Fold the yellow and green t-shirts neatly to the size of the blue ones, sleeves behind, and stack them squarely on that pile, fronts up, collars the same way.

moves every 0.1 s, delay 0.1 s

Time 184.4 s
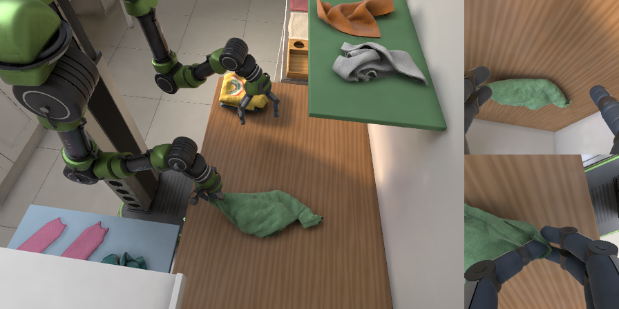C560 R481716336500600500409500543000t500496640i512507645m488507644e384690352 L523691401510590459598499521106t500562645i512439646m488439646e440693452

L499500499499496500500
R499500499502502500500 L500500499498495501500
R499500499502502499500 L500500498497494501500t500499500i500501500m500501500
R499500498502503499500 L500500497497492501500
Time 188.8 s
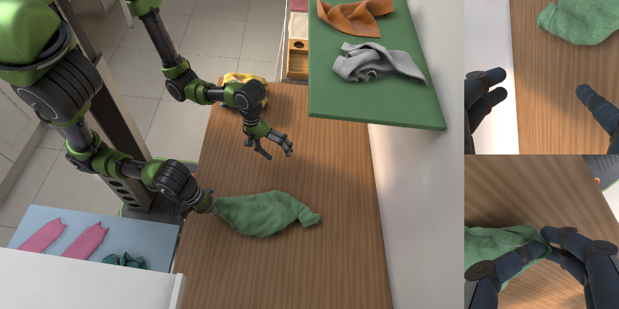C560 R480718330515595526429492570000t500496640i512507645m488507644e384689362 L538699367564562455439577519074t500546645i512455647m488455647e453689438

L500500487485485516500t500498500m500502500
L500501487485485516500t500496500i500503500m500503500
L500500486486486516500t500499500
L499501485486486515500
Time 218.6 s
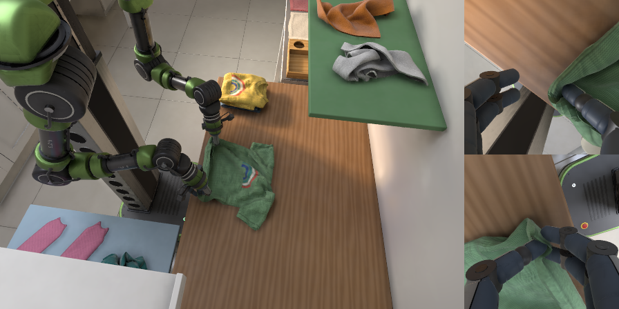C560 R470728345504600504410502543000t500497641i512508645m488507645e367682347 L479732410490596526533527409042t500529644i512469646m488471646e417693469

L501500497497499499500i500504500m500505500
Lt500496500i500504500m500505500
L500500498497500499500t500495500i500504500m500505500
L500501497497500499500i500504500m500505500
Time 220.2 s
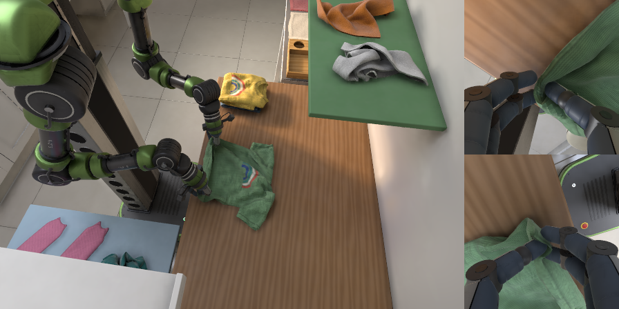C560 R470728345504600504410502543000t500497641i512508645m488507645e367682347 L480733406494599514536515408005t500512645i512487646m488492647e414692471

Lt500495500i500504500m500505500
Lt500495500i500504501m500506500
Lt500494499i500504500m500506499
Lt500498499i500505500
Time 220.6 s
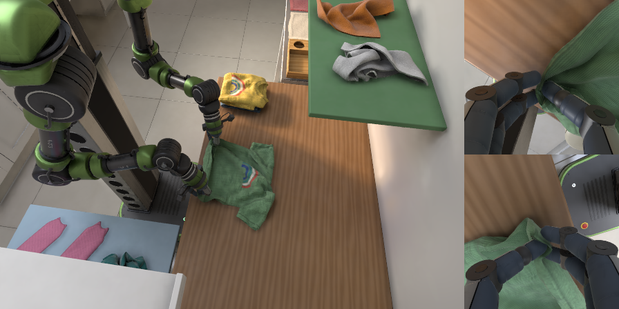C560 R470728345504600504410502543000t500497641i512508645m488507645e367682347 L481733405495599513536514408000t500508646i512491647m488494648e414692471

Li500506500m500505498
Li500506500
Lt500494497i500503498m500507497
Lt500484493i500510495m500513494
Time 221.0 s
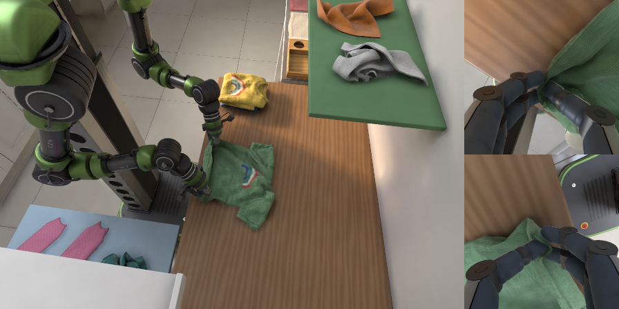C560 R470728345504600504410502543000t500497641i512508645m488507645e367682347 L481733405495599513536514408000t500510647i512495648m488495648e414692471

Lt500476487i500516491m500520490
Lt500473484i500519489m500523487
hold
R501499500 L500499500500499500500
R501497501 L500497500499499500500
R503495501 L501494501498498499500t500474485
R504492501499500501500 L501490502497498499500
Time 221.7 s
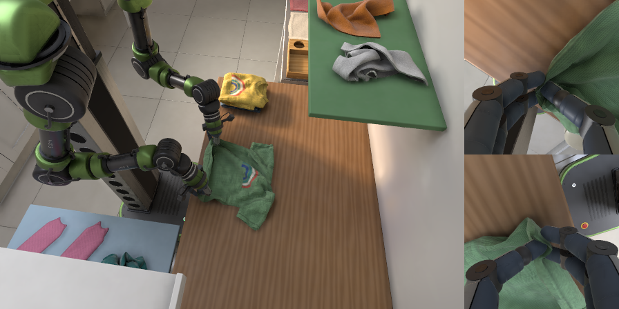C560 R470727345504600504410502543000t500497641i512508645m488507645e367682347 L481732405495599513536514408000t500508646i512495647m488496648e414692471

R506489502 L503486502496497498500
R508486502498499502500 L504482502495496498500
R510484502498499502500 L505480502495495498500
R511483502498499502500 L506478503494494497500
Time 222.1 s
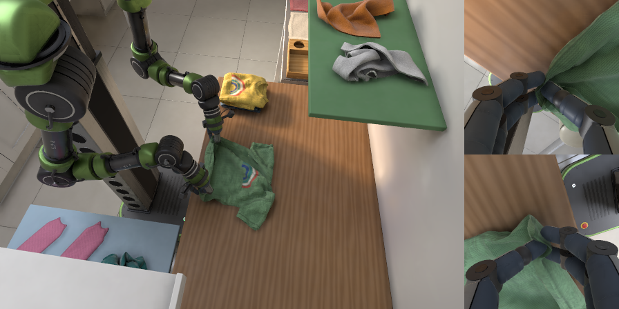C560 R472724345502600503410501543000t500497641i512508645m488507645e370684346 L481729406496600509539509409000t500508646i512495647m488496648e413692471

R511482502 L508478503495494497500
R512482502499499501500 L509478503495494497500
R512482502499499501500 L509479503497494498500
R513483502 L509479503498495499500
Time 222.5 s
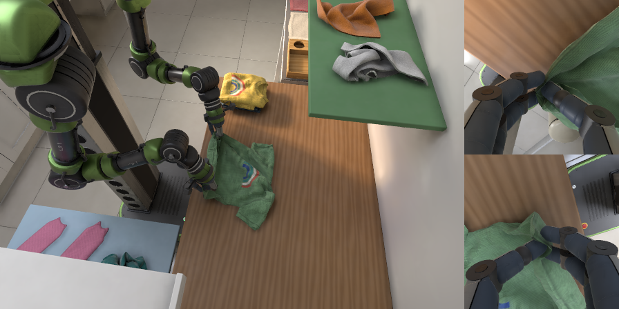C560 R476719346501600501409500542000t500497641i512508645m488507645e377687346 L484722406499600502545503411000t500508646i512495647m488496648e412692471

R513483502 L510480502499495499500
R513484502500499500500 L511480502499495500500
R513484502 L512481502500495500500
R514484502500499500500 L513481502500495500500
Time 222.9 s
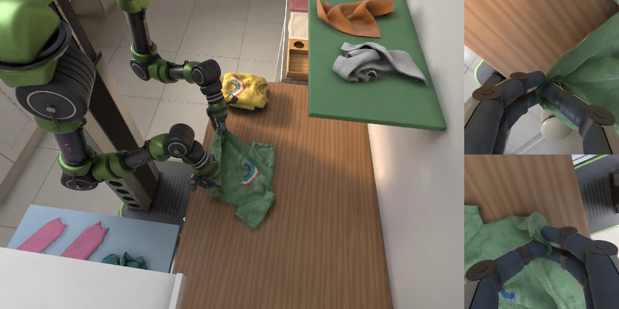C560 R480714346500600500409500541000t500497641i512508645m488507645e384690346 L487715407500600500551500414000t500508646i512495647m488496648e414692469

R514484502 L513482502500495500500
R514484502500499500500 L514482502500495500500
R514484502 L515482503500495500500
R515484502 L516482503500495500500
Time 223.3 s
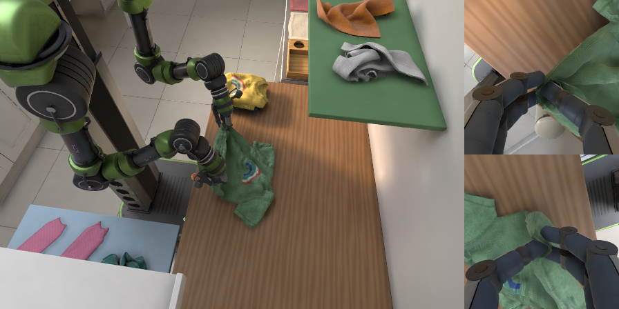C560 R484709347500600500408500540000t500497641i512508645m488507645e392692347 L492710408500600500555500417000t500508646i512495647m488496648e418693465

R515485502500499500500 L517483503500495500500
R515485501 L518484502500495499500
R515486501 L518485502500496500500
R514486501500499500500 L517486502500496500500
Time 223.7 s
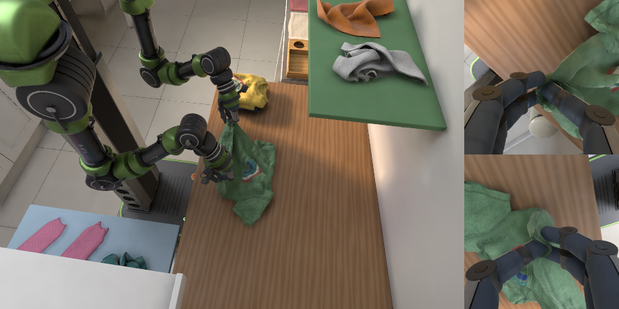C560 R490704347500600500408500539000t500497641i512508645m488507645e400693348 L497704408500600500560500420000t500508646i512495647m488496648e424694461

R513488501 L515487502500497500500
R511490501 L513490502500497500500
R508492501 L509492501
R504495501 L506495501500498499500
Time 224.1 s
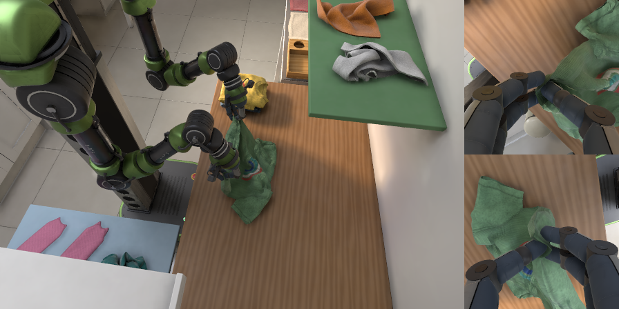C560 R494700348500600501408500538000t500497641i512508645m488507645e407694348 L503700409499600500563500422000t500508646i512495647m488496648e430694457

R502497501 L503497501
hold
hold
hold
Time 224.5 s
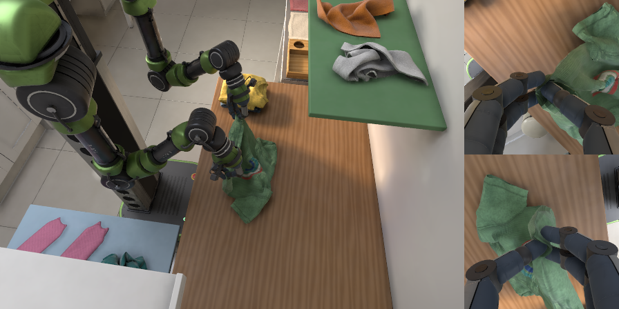C560 R496699348500600501408500538000t500497641i512508645m488507645e410694349 L504699409500600500564500423000t500508646i512495647m488496648e432694456

B497501500
B489501500
B477500500
B464500499
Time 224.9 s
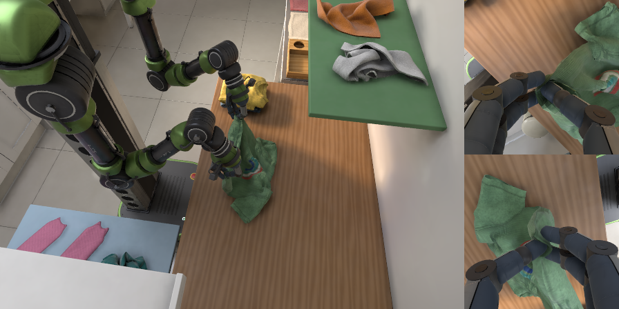C560 R494700348500600501408499538000t500497641i512508645m488507645e408694349 L502700410500600500564500423000t500508646i512495647m488496648e430694457

B452500499
B444500499
B440500499
B439500499
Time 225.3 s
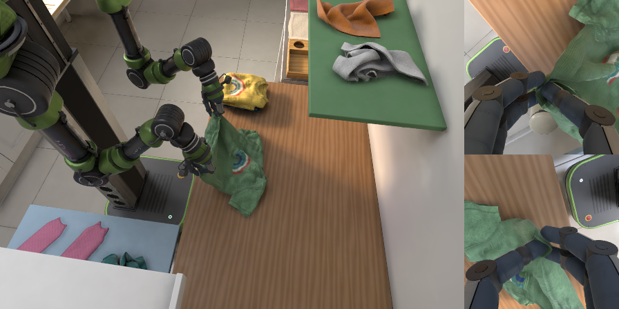C560 R470699351500600501408500539000t500497641i512508645m488507645e388694352 L479699413500600500564500423000t500508646i512495647m488496648e410694460

B440500500
B443500500
B450500499
B459500499
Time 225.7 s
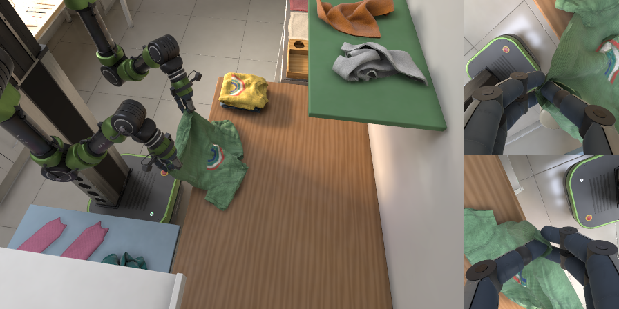C560 R445699355500600500408500539000t500497641i512508645m488507645e362694356 L454699416500600500564500423000t500508646i512495647m488496648e385694463

B470500499
B483500500
L504501500500500501500
hold
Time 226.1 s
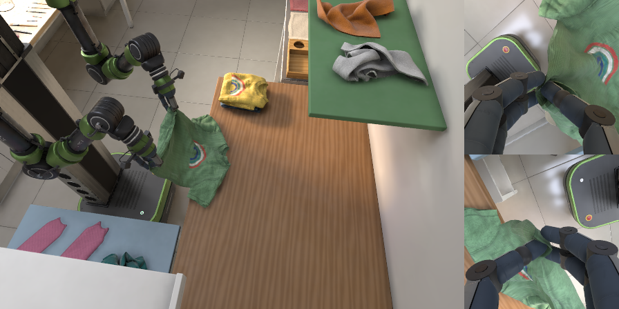C560 R433699357501600500408501539000t500497641i512508645m488507645e348694358 L442699418501600500564499423000t500508646i512495647m488496648e371694465

hold
hold
L496498500
hold
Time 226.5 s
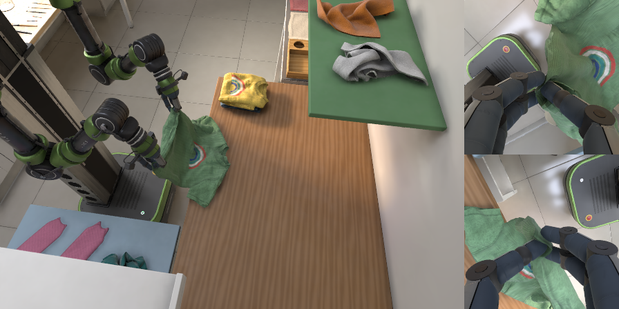C560 R435699357500600501408500539000t500497641i512508645m488507645e349694358 L444699418499600500564500423000t500508646i512495647m488496648e372694465

hold
hold
hold
hold
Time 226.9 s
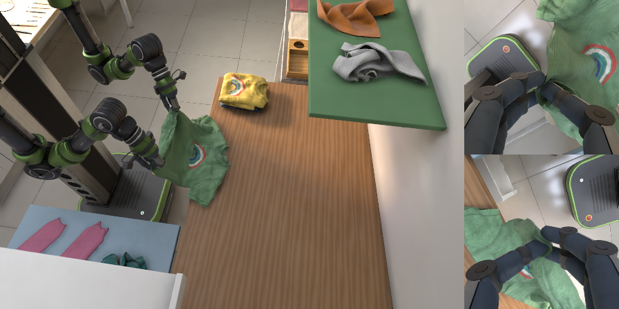C560 R434699357500600501408500539000t500497641i512508645m488507645e348694358 L443699418500600500564500423000t500508646i512495647m488496648e371694465

hold
hold
R499498500 L499498500
R501496500 L501496500
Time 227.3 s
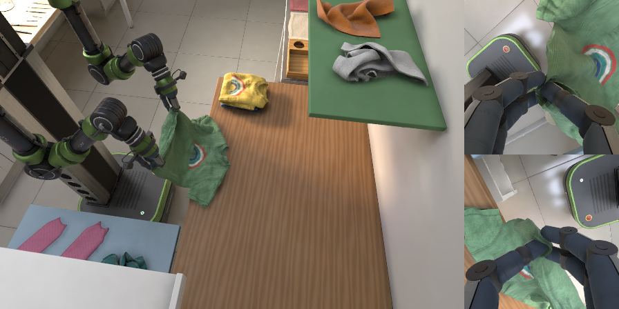C560 R434699357500600501408500539000t500497641i512508645m488507645e348694358 L443699418500600500564500423000t500508646i512495647m488496648e371694465

R502492500500500499500 L502492500500500499500
R503488500 L503488500500500498500
R505483500499501498500 L505482500500500497500
R507478499499501497500 L507478499500500497500
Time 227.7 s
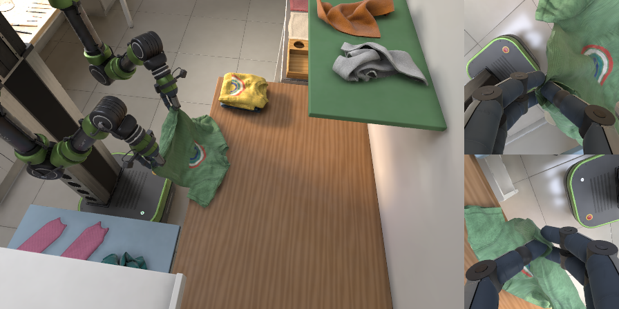C560 R435697357501600500408501539000t500497641i512508645m488507645e350694358 L444696418501600500564499423000t500508646i512495647m488496648e373694465

R509474499499501496500 L509474499499500496500
R510471499499501496500 L510471499499500496500
R512470499499501495500 L511470499499500496500
R512469499499501495500 L512469499500500495500
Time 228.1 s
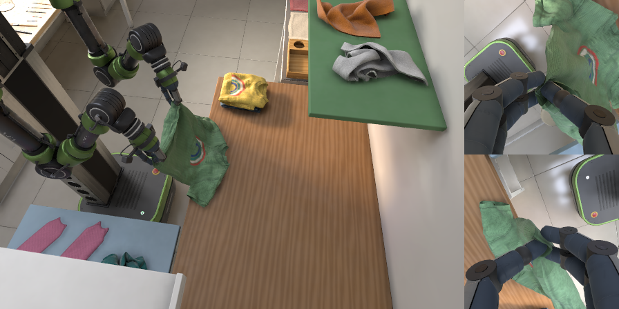C560 R438689356505600499408505540000t500497641i512508645m488507645e357694359 L447688417505600499564496423000t500508646i512495647m488496648e378693462

R513469498499501495500 L513469499500500495500
R513470498499501495500 L513469499500500494500
R514470498499501495500 L514470499499500494500
R514470498499500494500 L514471498499500494500
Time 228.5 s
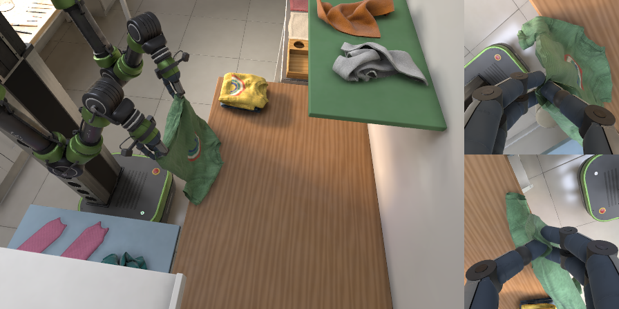C560 R443679355510599498409510541000t500497641i512508645m488507645e366693359 L452679417511599499563492423000t500508646i512495647m488496648e386692457

R515470498499500494500 L515471498499500494500
R515470498499501494500 L515471498499500494500
R516471498500501494500 L516470498499500494500
R517471498499501493500 L517470498499500493500
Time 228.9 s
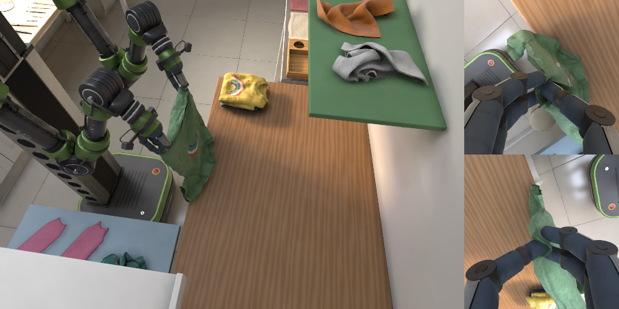C560 R448670355517599497410516541000t500497641i512508645m488507645e376691360 L457670416517599498563487423000t500508646i512495647m488496648e394689453

R518471498499501493500 L518471498499500493500
R518471498499501492500 L518472498499500493500
R519472498499501492500 L519473498499500492500
R520473497499501492500 L519473497499500492500
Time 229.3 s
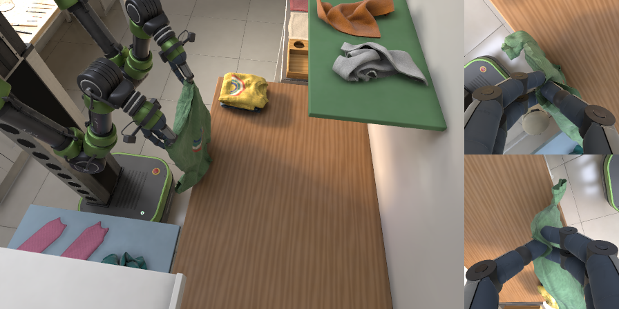C560 R455661354524597496412524542000t500497641i512508645m488507645e385688361 L464661415524597496561482423000t500508646i512495647m488496648e402686450

R520475497500501492500 L520474497499500492500
R521477497500502492500 L521476497499500492500
R522478497500502492500 L523478497499500492500
R523480497499502492500 L524480497499500492500
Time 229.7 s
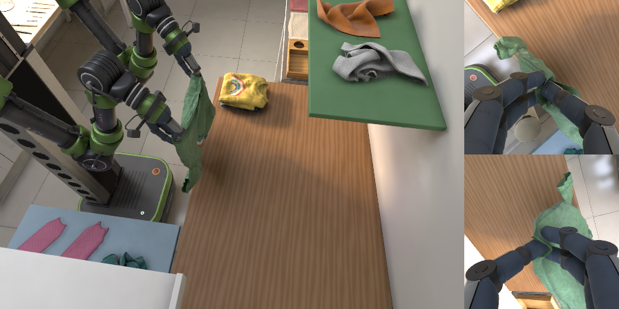C560 R462653353532594495415531543000t500497641i512508645m488507645e392684361 L471653414532594495560476423000t500508646i512495647m488496648e408682447

R523482497499502492500 L523483497499500493500
R523485497500502493500 L522485497499500493500
R520488497500502494500 L519488497499500494500
R516491498500501495500 L516490498499500495500
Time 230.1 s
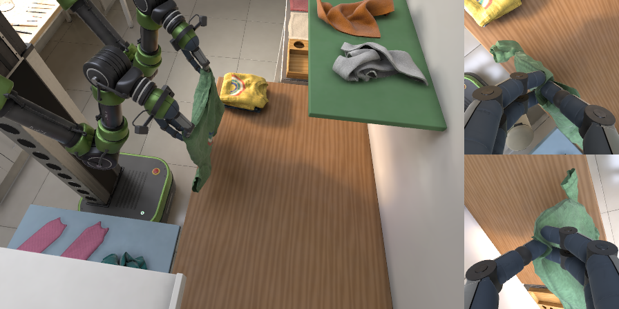C560 R470647352540592494419538545000t500497641i512508645m488507645e398682361 L479647413539592494558471424000t500508646i512495647m488496648e413679445

R511493498500501496500 L511493498499500496500
R507495499 L507496499
hold
R501498500 L501498500
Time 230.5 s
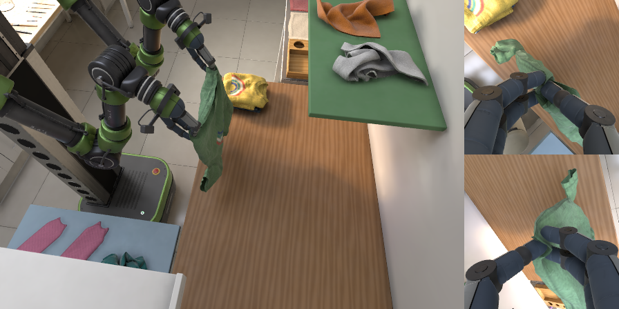C560 R474645351543590494421541546000t500497641i512508645m488507645e400681361 L483645412543590494556468424000t500508646i512495647m488496648e415678445

hold
hold
hold
hold
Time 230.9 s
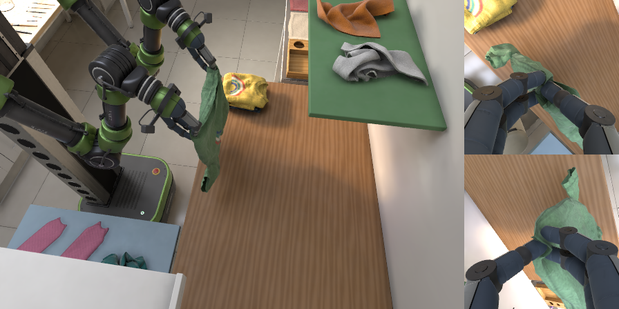C560 R474645351543590494421541546000t500497641i512508645m488507645e400680361 L483645412543590494556467424000t500508646i512495647m488496648e415678445

hold
L498499500
hold
hold
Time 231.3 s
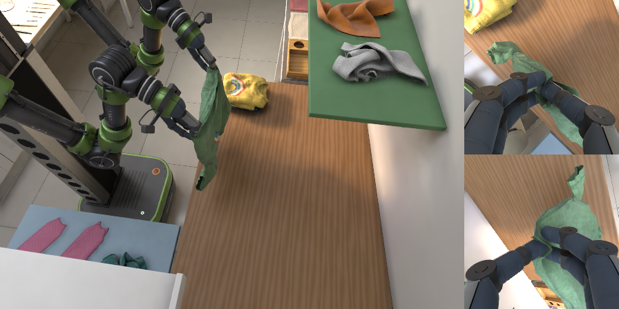C560 R474645351543590494421541546000t500497641i512508645m488507645e400680361 L483645412543590494556467424000t500508646i512495647m488496648e415678445

hold
hold
hold
hold
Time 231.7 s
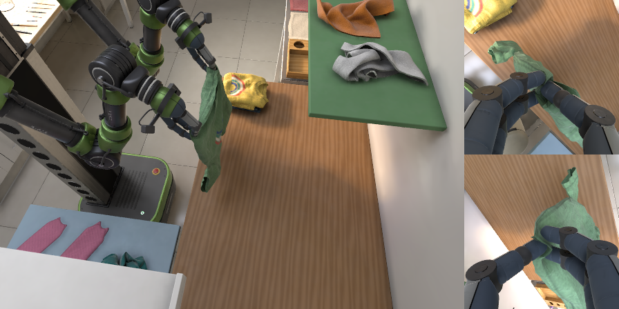C560 R474645351543590494421541546000t500497641i512508645m488507645e400680361 L483645412543590494556467424000t500508646i512495647m488496648e415678445

hold
hold
hold
hold
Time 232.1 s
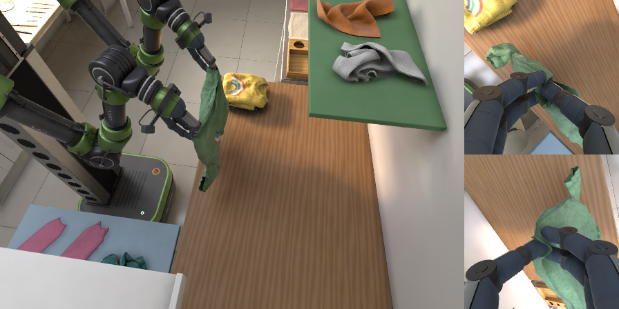C560 R474645351543590494421541546000t500497641i512508645m488507645e400680361 L483645412543590494556468424000t500508646i512495647m488496648e415678445

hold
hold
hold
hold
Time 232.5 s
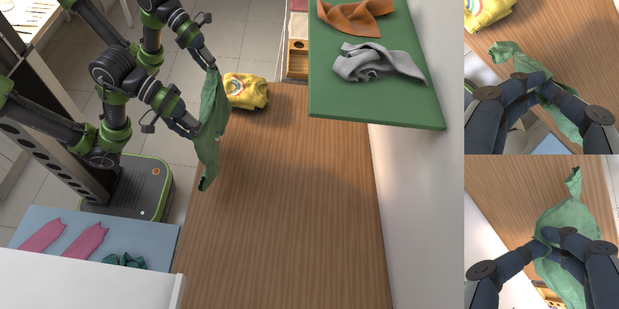C560 R474645351543590494421541546000t500497641i512508645m488507645e400680361 L483645412543590494556468424000t500508646i512495647m488496648e415678445

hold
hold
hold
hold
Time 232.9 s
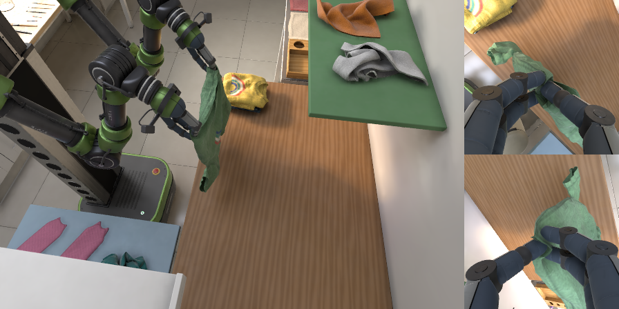C560 R474645351543590494421541546000t500497641i512508645m488507645e400680361 L483645412543590494556468424000t500508646i512495647m488496648e415678445

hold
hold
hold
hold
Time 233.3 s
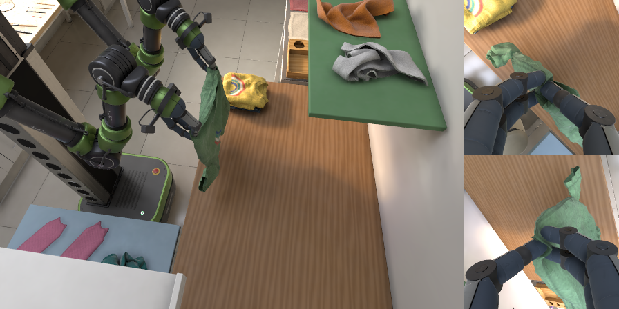C560 R474645351543590494421541546000t500497641i512508645m488507645e400680361 L483645412543590494556468424000t500508646i512495647m488496648e415678445

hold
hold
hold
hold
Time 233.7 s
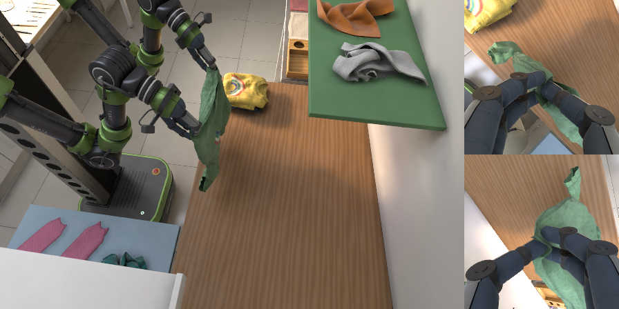C560 R474645351543590494421541546000t500497641i512508645m488507645e400680361 L483645412543590494556467424000t500508646i512495647m488496648e415678445

R498500501 L498500501
R497501501 L497501501
R495503501 L495503501
R493505502500500501500 L493505502500500501500
R491508503500500502500 L491508503500500502500
R490510503500500503500 L490511503501500503500
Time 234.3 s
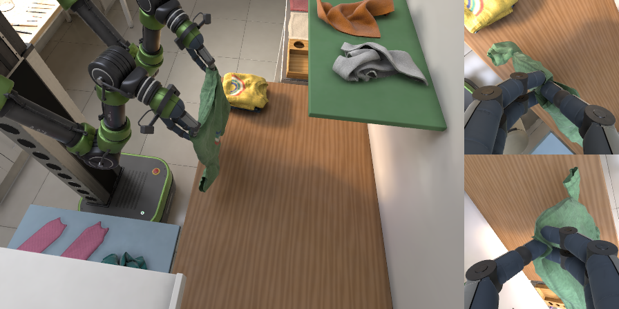C560 R473646351543590494421541546000t500497641i512508645m488507645e399681361 L482646412543590494556468424000t500508646i512495647m488496648e414679445

R490513503500500503500 L490513504501500503500
R490515503500500503500 L490515504501500503500
R491517503500500503500 L492517503500500503500
R493517503501500503500 L493518503500500503500
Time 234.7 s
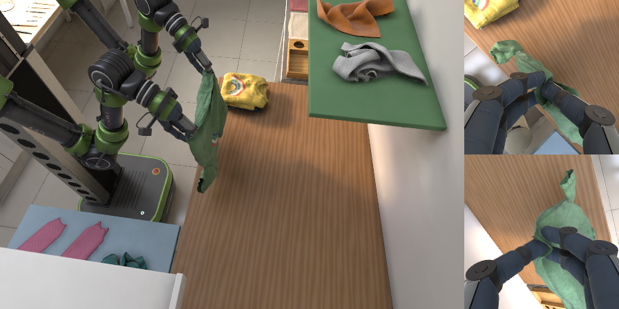C560 R470650352540591494420538546000t500497641i512508645m488507645e395683361 L479650413540591494557470424000t500508646i512495647m488496648e411681447

R498517502501500503500 L498517502500500503500
R503517500 L502517501
R509516499500500502500 L509516499501500502500
R515516498500500502500 L515516498
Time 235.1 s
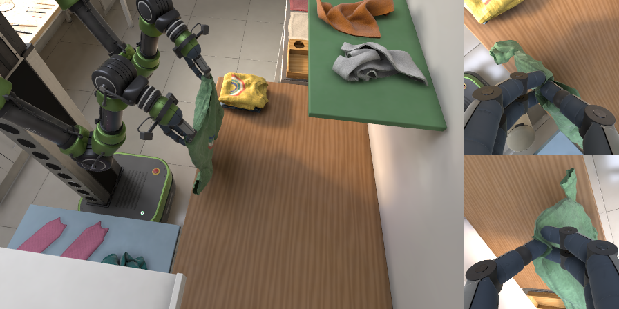C560 R469656353537593495419535546000t500497641i512508645m488507645e391685361 L478656414537593494558472424000t500508646i512495647m488496648e407683449

R521514497 L521514497500500502500
R524514497 L524514497
R526513496500500501500 L526513496
R525514496 L526514497500500501500
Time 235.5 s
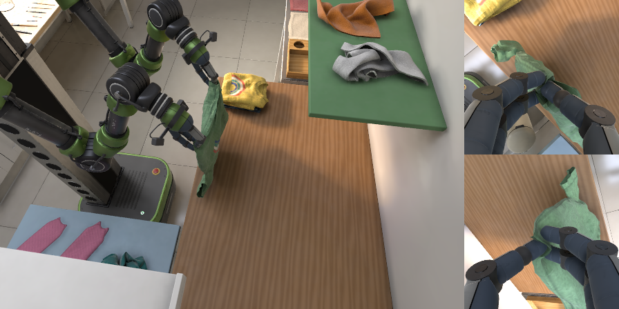C560 R475661352535593495418533546000t500497641i512508645m488507645e391685360 L484661413535594495559474424000t500508646i512495647m488496648e408683450

R524514496500500501500 L524514497
R522515497500500501500 L522514497500500501500
R521515497500500501500 L520515497500500501500
R520515498500500502500 L520515497500500501500
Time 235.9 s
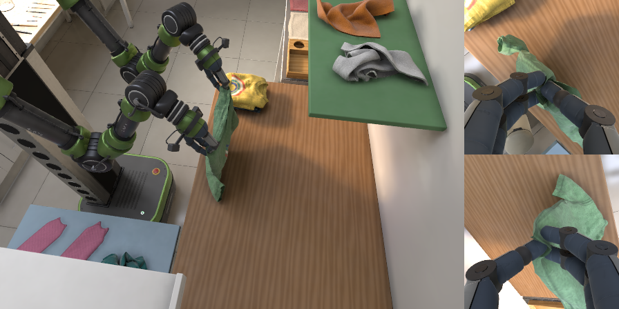C560 R484666350534594495418532546000t500497641i512508645m488507645e393684360 L492666412534594495559475424000t500508646i512495647m488496648e410682450

R520515497500499502500 L520516497500500502500
R519516497 L520516497
R519516497500499501500 L519516498501500502500
R519516497500499502500 L519516498
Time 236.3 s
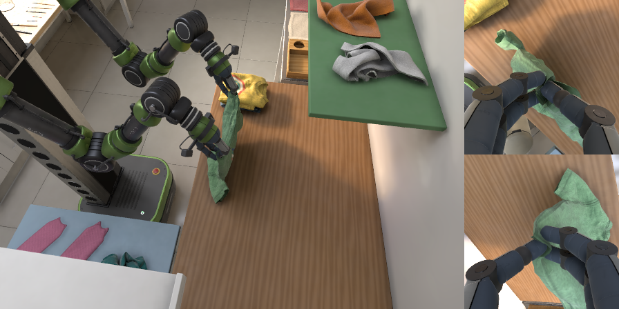C560 R490671350531595495416530546000t500497641i512508645m488507645e395683359 L499671411532595495560476423000t500508646i512495647m488496648e412681450

R519516497500499502500 L519516498500500502500
R519516497500499502500 L519516497500500502500
R519516498500499502500 L519516497
R520516498 L519516497500500502500
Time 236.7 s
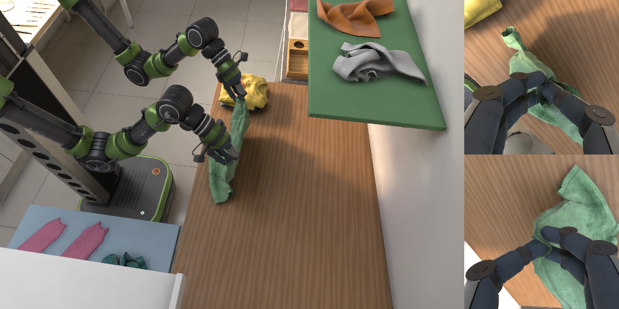C560 R497677348529596495415528545000t500497641i512508645m488507645e398682359 L506677410529596496560478423000t500508646i512495647m488496648e414680450

R520516498500499501500 L519516497
R519516497500499501500 L520516498500500502500
R519516497500498502500 L520515498
R519515497 L520515498500500501500
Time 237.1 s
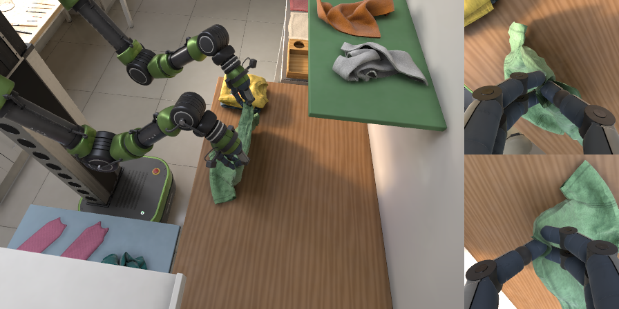C560 R503682348527596496414526544000t500497641i512508645m488507645e400680358 L512682409527596496561480423000t500508646i512495647m488496648e417678449

R520515497500499502500 L519516497500500501500
R519516497500499502500 L519516497500500502500
R520515497 L520515497
R519515497500499501500 L519515498501500502500
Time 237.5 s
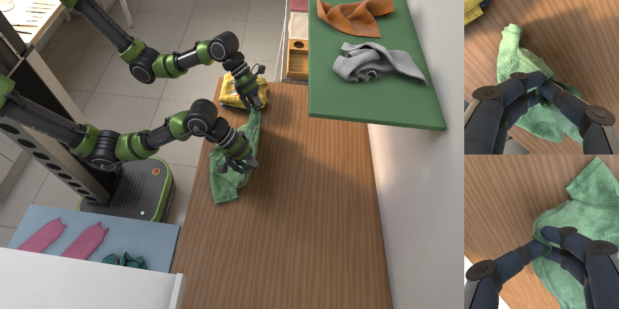C560 R510687347525597496413524543000t500497641i512508645m488507645e404678357 L519687408525597496561481423000t500508646i512495647m488496648e421675449

R519515497500499501500 L519515498
R518515498500499502500 L518515498500500501500
R517514498 L517514498500500501500
R516512498500499501500 L516512498500500501500
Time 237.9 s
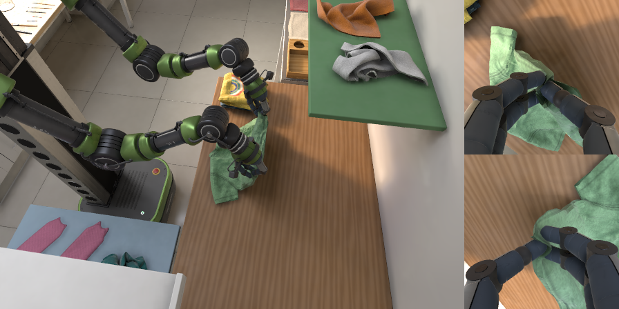C560 R517693346523597497412522542000t500497641i512508645m488507645e408675357 L525693407523597497562483423000t500508646i512495647m488496648e425672448

R513510498 L513510498
R511509498500499501500 L511508498500500501500
R509507499 L509507499
R507505499 L507506499
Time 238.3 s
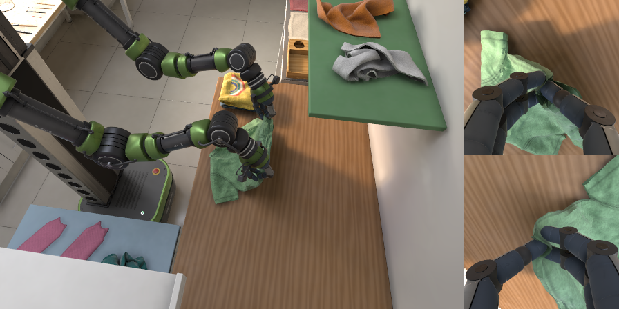C560 R521697345521598497411521541000t500497641i512508645m488507645e411672356 L530696406522598497562484423000t500508646i512495647m488496648e428669447

R504503500 L505503500
R502502500 L503502500
R501500500
hold
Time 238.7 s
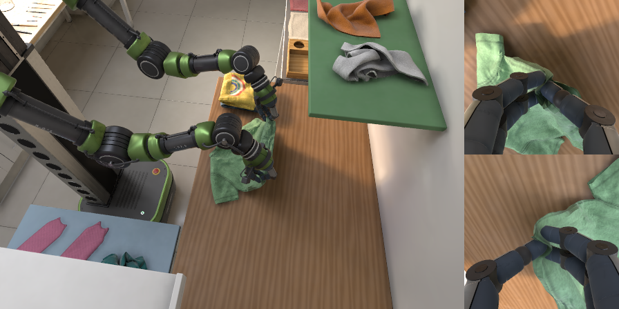C560 R524698345521598497411520541000t500497641i512508645m488507645e413671356 L533698406521598497562484423000t500508646i512495647m488496648e430668447

hold
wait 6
R498499500 L498499500
L497499501 B501500500
R496499500 L496499501 B502500500
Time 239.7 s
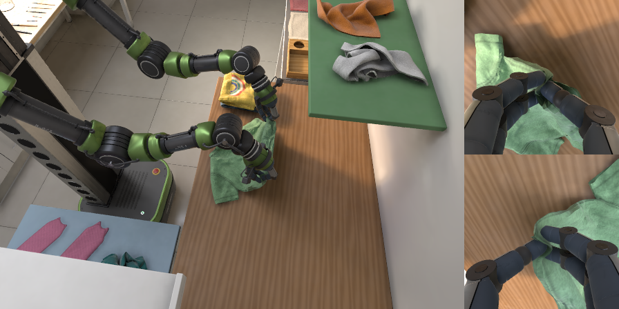C560 R524698345521598497411520541000t500497641i512508645m488507645e413671356 L533698406521598497562484423000t500508646i512495647m488496648e430668447

R495499500 L495499501 B503500500
R494499501 L495500501 B504500500
R493499501 L493500501 B505500500
R492499501 L492499501 B506500500
